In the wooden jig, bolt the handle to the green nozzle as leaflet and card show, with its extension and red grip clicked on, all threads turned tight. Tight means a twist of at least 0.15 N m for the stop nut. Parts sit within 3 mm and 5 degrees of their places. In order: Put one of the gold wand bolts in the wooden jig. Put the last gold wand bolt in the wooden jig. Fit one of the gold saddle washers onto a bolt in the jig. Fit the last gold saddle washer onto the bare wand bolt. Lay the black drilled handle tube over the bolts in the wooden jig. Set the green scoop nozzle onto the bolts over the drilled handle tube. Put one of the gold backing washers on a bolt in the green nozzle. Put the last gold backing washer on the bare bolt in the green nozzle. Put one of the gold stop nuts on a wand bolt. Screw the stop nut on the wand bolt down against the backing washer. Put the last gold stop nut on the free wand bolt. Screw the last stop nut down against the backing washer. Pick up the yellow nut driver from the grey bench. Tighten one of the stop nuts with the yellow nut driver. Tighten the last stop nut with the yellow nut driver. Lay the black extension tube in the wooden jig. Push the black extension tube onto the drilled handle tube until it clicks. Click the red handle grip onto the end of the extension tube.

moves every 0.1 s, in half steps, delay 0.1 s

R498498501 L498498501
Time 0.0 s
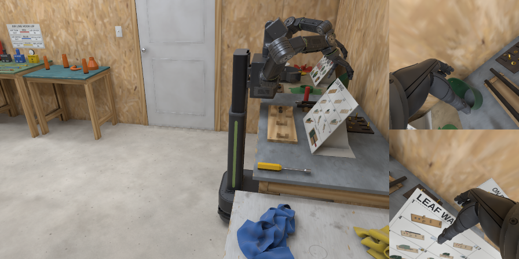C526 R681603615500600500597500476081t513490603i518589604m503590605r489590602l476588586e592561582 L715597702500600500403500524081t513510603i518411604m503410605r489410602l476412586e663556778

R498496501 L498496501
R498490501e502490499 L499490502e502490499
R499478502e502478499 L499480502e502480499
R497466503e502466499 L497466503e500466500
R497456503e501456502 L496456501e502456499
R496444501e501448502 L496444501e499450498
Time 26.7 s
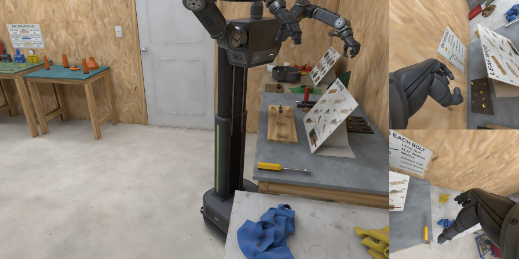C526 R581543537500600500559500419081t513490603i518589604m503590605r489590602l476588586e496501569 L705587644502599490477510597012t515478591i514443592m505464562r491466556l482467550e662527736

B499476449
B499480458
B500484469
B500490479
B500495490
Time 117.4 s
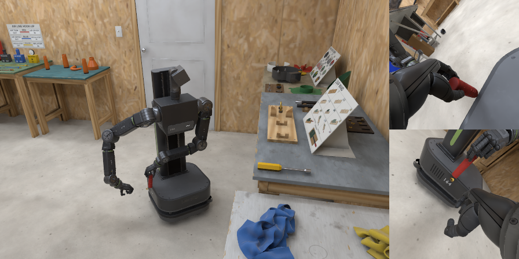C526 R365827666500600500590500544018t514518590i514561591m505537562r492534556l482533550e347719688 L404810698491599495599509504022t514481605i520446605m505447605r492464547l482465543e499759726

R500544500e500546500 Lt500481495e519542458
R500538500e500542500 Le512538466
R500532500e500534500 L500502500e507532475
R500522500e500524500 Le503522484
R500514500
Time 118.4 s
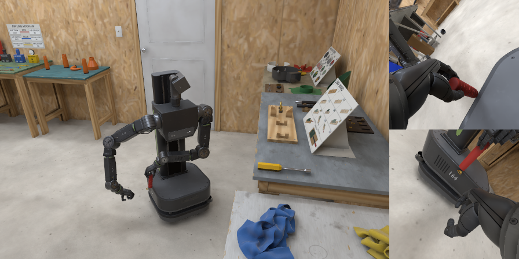C526 R365838666500600500590500544018t514518590i514561591m505537562r492534556l482533550e347730688 L404810698491599496599509504022t513481605i520446605m505447605r492464547l482465543e503769717

L502508499e497504512
L499508498e493504517
L495506496498502499500e487504515
L491502495e486500511
L491500495e486500506
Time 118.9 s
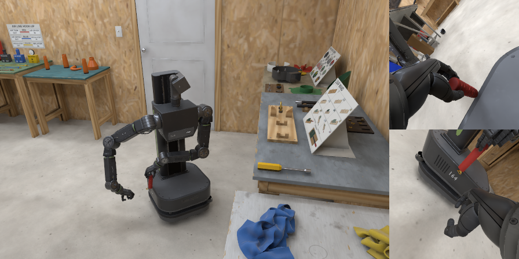C526 R365838666500600500590500544018t514518590i514561591m505537562r492534556l482533550e346730688 L404812698491599496600509503022t513481605i520446605m505447605r492464547l482465543e502770719

L489500495e486498504
L489500495e487498502
L489498495499500502500e485498502
L489500495
L489500495
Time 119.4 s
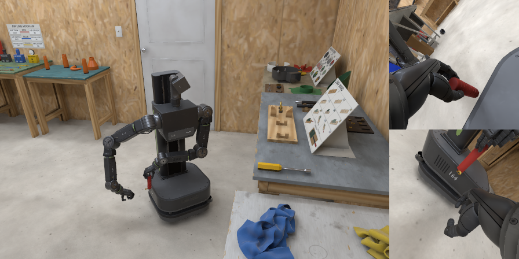C526 R365838666500600500590500544018t514518590i514561591m505537562r492534556l482533550e346730688 L401812697491599495600509503022t513481605i520446605m505447605r492464547l482465543e499769720

L489500495
L489498495
L489498495
hold
L496500499
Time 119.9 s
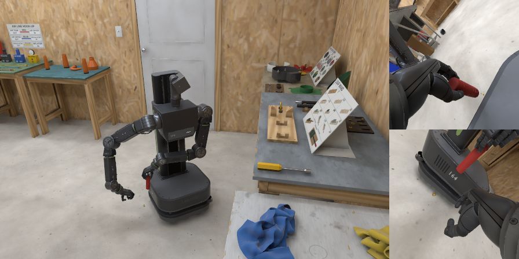C526 R365838666500600500590500544018t514518590i514561591m505537562r492534556l482533550e346730688 L399812695491599495600510503022t513481605i520446605m505447605r492464547l482465543e497769719

hold
hold
hold
hold
hold
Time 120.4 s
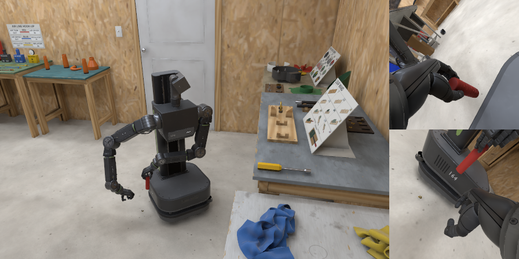C526 R365838666500600500590500544018t514518590i514561591m505537562r492534556l482533550e346730688 L398812695491599495599510503022t513481605i520446605m505447605r492464547l482465543e496769719

hold
hold
R512504487502502501500 L508484502
R527512470504504501500 L517468507e521502494
R545520453505508504500 L540454514501498502500e543506496
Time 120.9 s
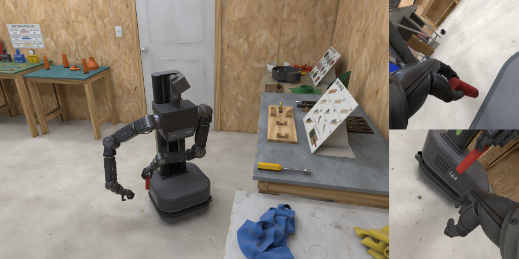C526 R366838665500600500590500544018t514518590i514561591m505537562r492534556l482533550e347730687 L399811695490599495599510503022t513481605i520446605m505447605r492464547l482465543e496769719

R557526440507510504500 L562452516503496503500e565508504
R569532428509512505500 L591460503504492507500e583510537
R577536420511514505500 L612470487507490510500e589506567
R581540415511514505500 L627484472507486510500e589500582
R581540413509514505500 L632494461507484510500e594492565
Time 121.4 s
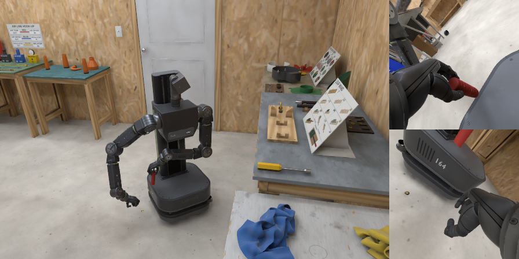C526 R378845653498600506593500537018t514518590i514561591m505537562r492534556l482533550e353740679 L412802697486599497599514507022t513481605i520446605m505447605r492464547l482465543e510771724

R575538420510512503500 L633498459508482509500
R565532434508512502500 L633498459508482507500
R544520457505508504500 L633496464508482507500
L636494469507480504500e608462521
L636492477508478502500e607454527
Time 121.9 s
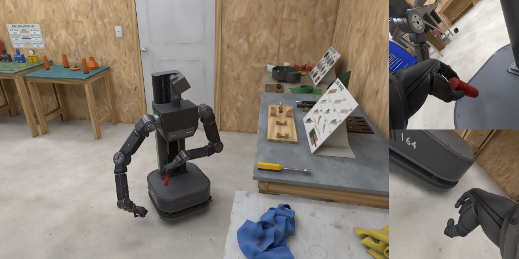C526 R392853637497599514596500528018t514518590i514561591m505537562r492534556l482533550e367752667 L440801689480598501596520520022t513481605i520446605m505447605r492464547l482465543e532767734

L636490483508478500500e603446532
L636488492506476500500e599436539
L637486496507476498500
L635484500506474495500
L635482500506474493500
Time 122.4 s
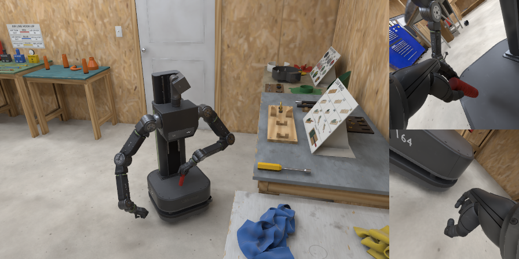C526 R393853636496599514596500528018t514518590i514561591m505537562r492534556l482533550e368752666 L469799685478598503591519537022t513481605i520446605m505447605r492464547l482465543e554755741

L633480501506472493500
L634478499507472492500e570402539
L632474499505470491500e562398537
L630472496503470488500e557394533
L628468496504468487500
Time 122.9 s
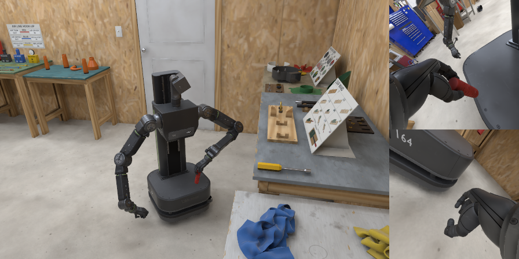C526 R393853636496599514596500528018t514518590i514561591m505537562r492534556l482533550e368752666 L498794685483598503582513555022t513481605i520446605m505447605r492464547l482465543e570736751

L629466492502468486500
L628464491501466484500
L626464491499466483500
L619466491499466483500
L609470492498468485500
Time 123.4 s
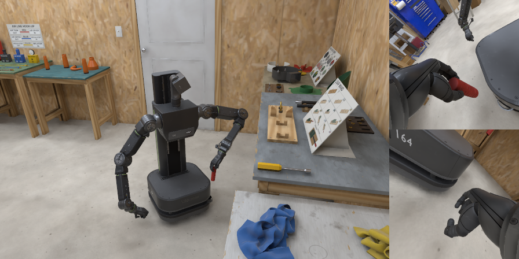C526 R393853636496599514596500528018t514518590i514561591m505537562r492534556l482533550e368752666 L526787683492600501567504574022t513481605i520446605m505447605r492464547l482465543e578713757

L574478495499478489500
hold
hold
hold
L500500500
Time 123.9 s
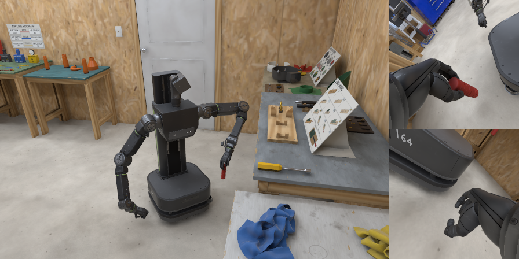C526 R393853636496599514596500528018t514518590i514561591m505537562r492534556l482533550e368752666 L540783682499600500556500583022t513481605i520446605m505447605r492464547l482465543e580701759

L500500500501500498500
hold
hold
hold
B497501500
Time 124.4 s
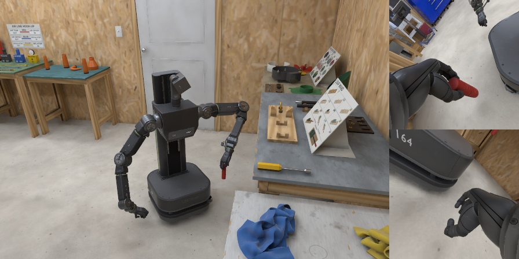C526 R393853636496599514596500528018t514518590i514561591m505537562r492534556l482533550e368752666 L541783682500600501556500583022t513481605i520446605m505447605r492464547l482465543e580702759

B489503500
B477505500
B465508500
B454510500
R500498500 B446512500
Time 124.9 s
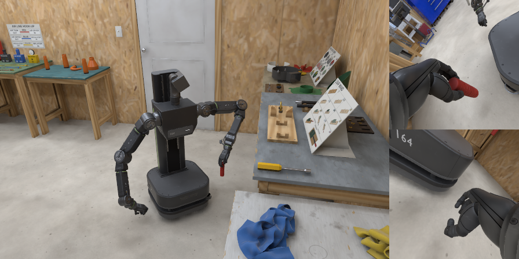C526 R391853648496599514596500528018t514518590i514561591m505537562r492534556l482533550e365752675 L538783693500600501556499583022t513481605i520446605m505447605r492464547l482465543e578701768

B441514500
B438515500
B438514500
B440513501
B445513501
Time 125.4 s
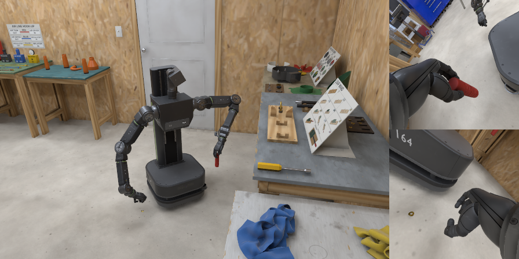C526 R383853680496599513596501528018t514518590i514561591m505537562r492534556l482533550e358752707 L530783726500600500556500583022t513481605i520446605m505447605r492464547l482465543e570702799

B453511500
B462509500
L501500498500500500500 B473506500
B486503500
hold
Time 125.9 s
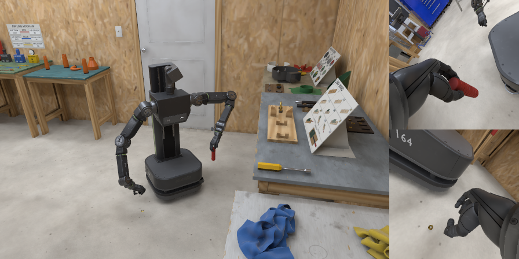C526 R378853701496599513596501528018t514518590i514561591m505537562r492534556l482533550e353752730 L526783747500600500556500583022t513481605i520446605m505447605r492464547l482465543e565702823

hold
hold
hold
Lt500481495m500508497
hold
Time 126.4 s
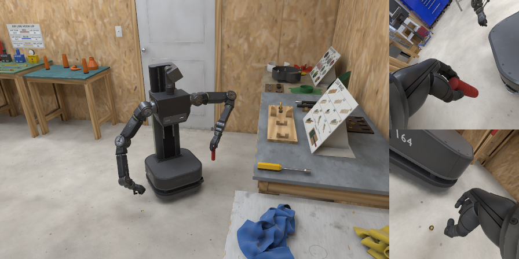C526 R378853701496599513596500528018t514518590i514561591m505537562r492534556l482533550e353752731 L526783747500600500555500583022t513481605i520446605m505447605r492464547l482465543e565702824

hold
R500502500 L500502500
R500512500e500514500 L500512500e500512500
R500528500e500528500 L499528502e500528500
R500544500e500544500 L499544502t503481495e500544500
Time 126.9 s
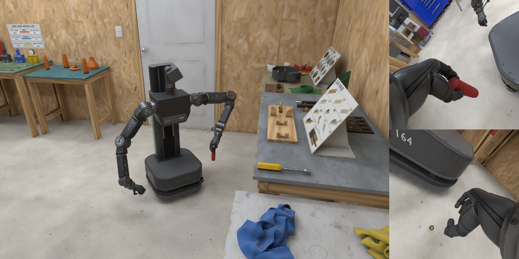C526 R378854701496599514596500528018t514518590i514561591m505537562r492534556l482533550e353753731 L526784747500600500556500583022t511481604i520446605m505446605r492464547l482465543e565702823

R500558500e507556498 L499558502e500556500
R500564500e511560497 L500562500e498562499
R500560500e507558498 L500558500e500560500
R500554500e502554501 L499554502e500554500
R500550500e498552501 L500550500e500552500
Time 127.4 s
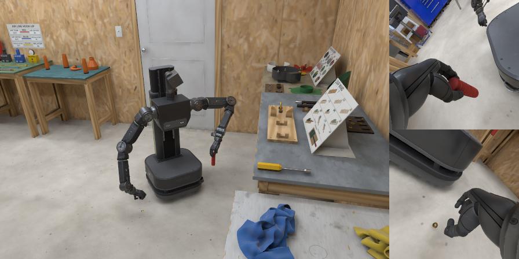C526 R378866701496599514596500528018t514518590i514561591m505537562r492534556l482533550e354764730 L526797747500600500556500583022t512481605i520446605m505446605r492464547l482465543e565714823

R500552500e500552500 L500552500e500554500
R500552500e500552500 L500550500e500552500
R500552500e500552500 L500550500e500552500
R500550500e498552499 L499550502e500550500
R500550500e498552499 L499550502e500552500
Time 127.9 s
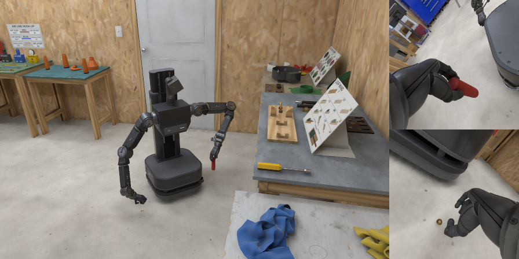C526 R378878701496599514596500528018t514518590i514561591m505537562r492534556l482533550e354775730 L526808747500600500556500583022t512481605i520446605m505446605r492464547l482465543e565725824

R500546500e493548502 L498546501e500546500
R500534500e486538504 L498534499e502536501
R500518500
hold
hold
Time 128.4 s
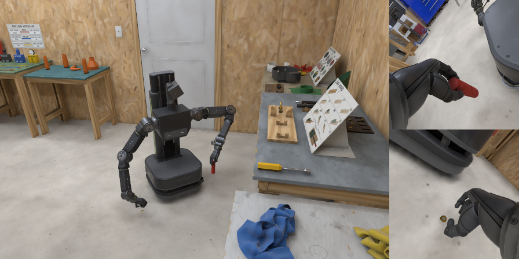C526 R378885701495599513596501528018t514518590i514561591m505537562r492534556l482533550e353785731 L526815747500600500556500583022t512481605i520446605m505446605r492464547l482465543e565734823

Lt504481495
hold
hold
R500502500 L500502500
R500512500e500512500 L500512500e500512500
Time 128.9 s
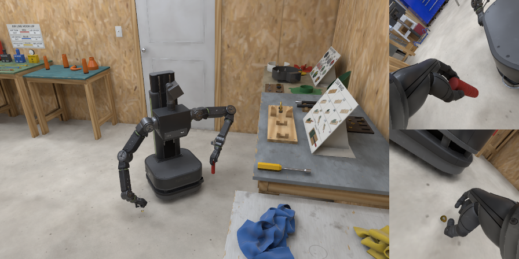C526 R378885701496599513596500528018t514518590i514561591m505537562r492534556l482533550e353785731 L526816747500600500556500583022t514481605i520446605m505447605r492464547l482465543e565734823

R500526500e500528500 L499526502e500526500
R500540500e498540501 L499538502t501481495e499540502
R500540500e498542501 L499540502e499540502
R500530500e498530501 L500528500
Re500514500
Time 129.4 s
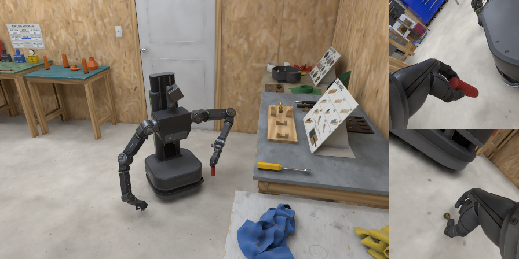C526 R378892701496599513596500528018t514518590i514561591m505537562r492534556l482533550e353790731 L526822747500600500555500583022t513481605i520446605m505447605r492464547l482465543e565740824

hold
R500500500
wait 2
R499502502
R501504502500496500500
R503508503500492500500
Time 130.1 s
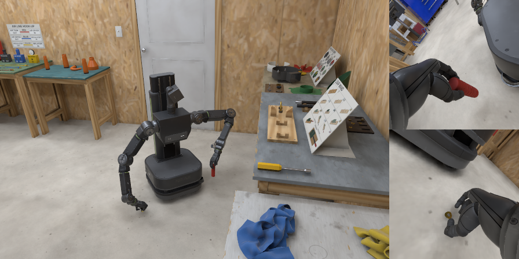C526 R378893701496599514596500528018t514518590i514561591m505537562r492534556l482533550e353792731 L526823747500600500556500583022t513481605i520446605m505447605r492464547l482465543e565741824

R503512503500488500500
R503512503500488500500
R503514503500490500500 Lt500481495
R503514503
R502514501
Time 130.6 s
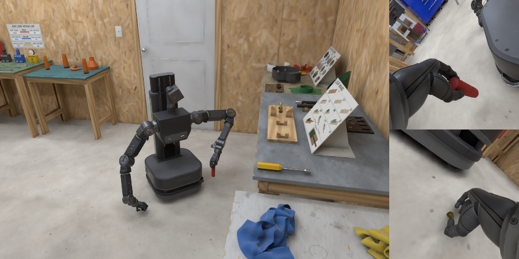C526 R379895702495599513594500535018t514518590i514561591m505537562r492534556l482533550e355794729 L526823747500600500556500583022t513481605i520446605m505447605r492464547l482465543e565741824

R500514500500498500500
R500514500
R500514500
R500514500
R500512500
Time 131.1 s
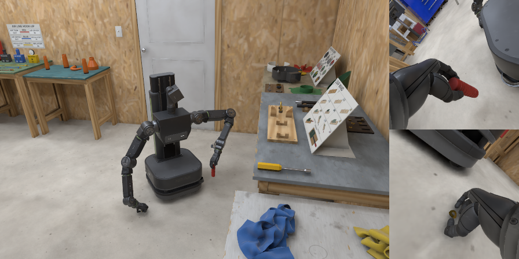C526 R379899702495599514593500536018t514518590i514561591m505537562r492534556l482533550e359796727 L526823747500600500556500583022t512481605i520446605m505446605r492464547l482465543e565741824

R500498500
hold
Rt500499501
Ri500500501
R500500500
Rt500500501 Lt503481495
Rt500503500i500497500
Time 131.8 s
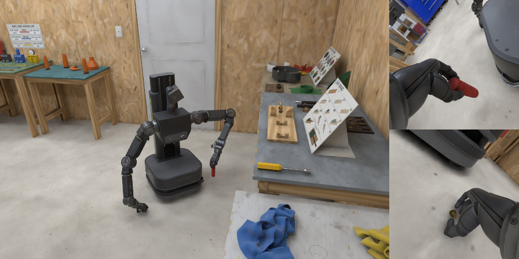C526 R379898702495599513593500536018t514518590i514561592m505537562r492534556l482533550e359796727 L526823747500600500556500583022t512481605i520446605m505446605r492464547l482465543e565742824

Rt500505500i500495500
hold
Ri501495500
Ri501495500
Rt501502500i501495500
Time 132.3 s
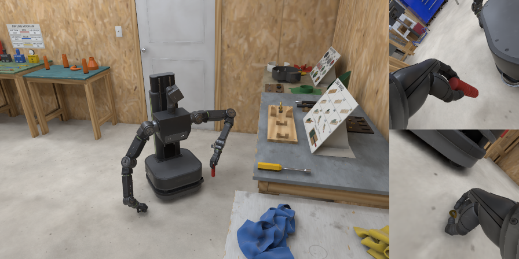C526 R379898702495599513593500536012t514522590i514556592m505537562r492534556l482533550e359796727 L526823747500600500556500583022t513481605i520446605m505446605r492464547l482465543e565742824

Rt500503500i500495500
R500502500t500504500i500495500
Rt500500499i500499499
Rt501503499i501496498m500500498r500500498l500500498
Rt501506498i501494497m500500497
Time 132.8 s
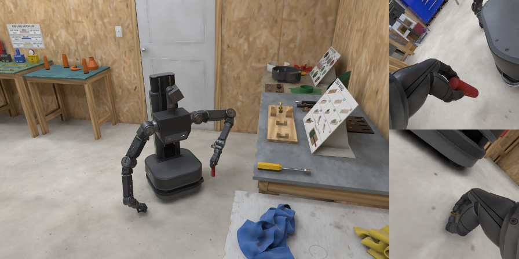C526 R379898702495599513593500536006t514525590i515550592m505537562r492534556l482533550e359796727 L526823747500600500556500583022t513481605i520446605m505446605r492464547l482465543e565742824

Rr500500497
Rm500500497l501500498
Ri500498501m500500497r500500498
Rt500500501i500500502r500500498l501500498
R500500500m500500497r500500498l500500498
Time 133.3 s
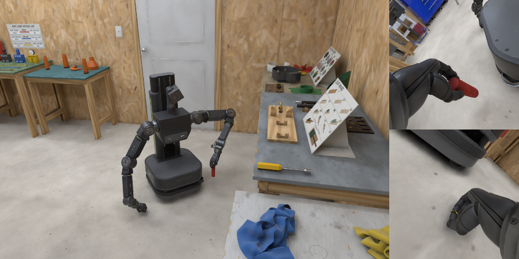C526 R379899702495599513593500536000t515531588i516544589m505537558r492534553l483533548e360796727 L526823747500600500556500583022t513481605i520446605m505446605r492464547l482465543e565742824

R500502500t500501501i500499501m500500499r500501498
Ri500499500l500501499
Ri500498500
Rt499502499l500501500
Ri500497499
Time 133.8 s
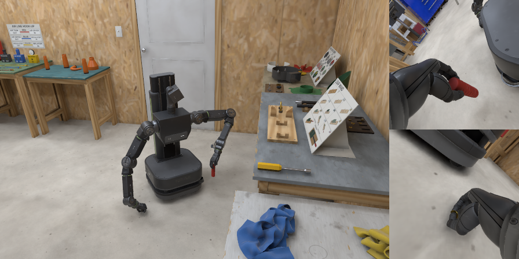C526 R379899702495599513593500536000t515531589i516544591m505537556r492535550l482534545e360796727 L526823747500600500556500583022t513481605i520446605m505446605r492464547l482465543e565742824

Rt500503499m500500499r500501499l500501499
Rt501503499m500501498r500501498
Rt501504499i501496498l500500498
Rm500501498r500501498l500500498
hold
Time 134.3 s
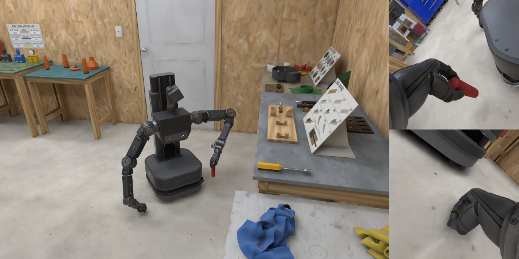C526 R379899702495599513593500536000t515532589i516543590m506538554r492536549l482535544e360796727 L526823747500600500556500583022t513481605i520446605m505446605r492464547l482465543e565742824

R500500500t500504499l500501499
R500496500i500495498m500500499
R499492502
R499486502
R499484502t501502499i501498499m500500501l500500501
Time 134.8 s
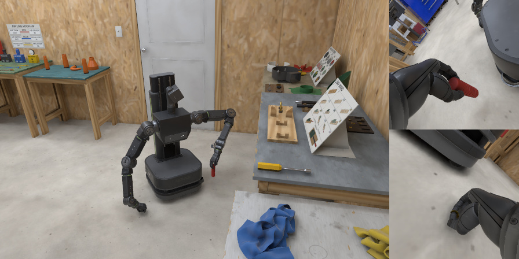C526 R379898702494599513593500536000t515532590i516542591m506538553r492536547l482535543e359796727 L526823747500600500556500583022t513481605i520446605m505446605r492464547l482465543e565742824

R499482502i500499499m500499502r500499501l501499502
R500482500m500499503r500499502
R500480500i500498499l501499502
R500480500m500500502r500499502
hold
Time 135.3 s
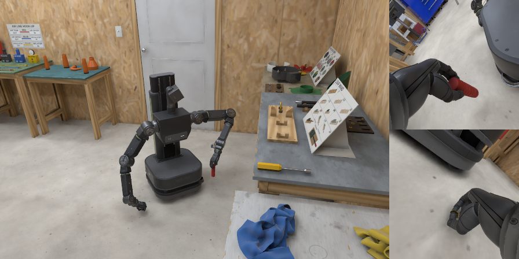C526 R379895702494599513593501536000t515532590i516543591m506537555r492535549l482534545e355793729 L526823747500600500556500583022t513481605i520446605m505446605r492464547l482465543e565742824

R500492500
hold
R500498500
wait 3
R500496500 L500494500
R500490500e499490502 L500488500e500490500
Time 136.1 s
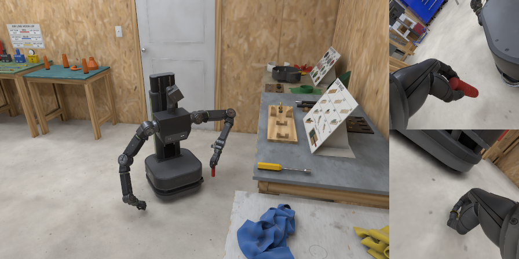C526 R379893702495599513593500536000t515532590i516543591m506537556r492535550l482534545e353792729 L526823747500600500556500583022t513481605i520446605m505446605r492464547l482465543e565742824

R500480500e501482502 L500480500t501481495e500482500
R500472500e502474501 L499474502e500474500
R500466500e502466501 L499466502e500466500
R500458500e500458500 L499458502e500458500
R500450500e498450499 L500450500e500450500
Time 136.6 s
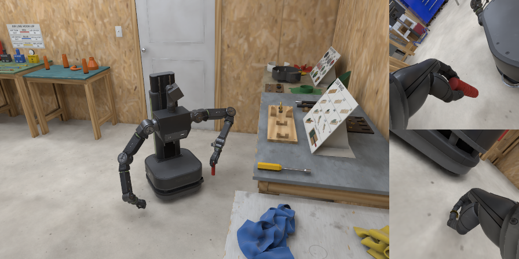C526 R379889702495599513593500536000t515532590i516543591m506537556r492535550l482534545e353788730 L526819747500600500556500583022t512481605i520446605m505446605r492464547l482465543e565737824

R500442500e494444500 L500442500e500444500
R500438500e491442502 L500438500e500440500
R500440500e493444502 L500440500e500442500
R500444500e495446503 L500442500e500444500
R499450502e500450500 L500450500e500450500
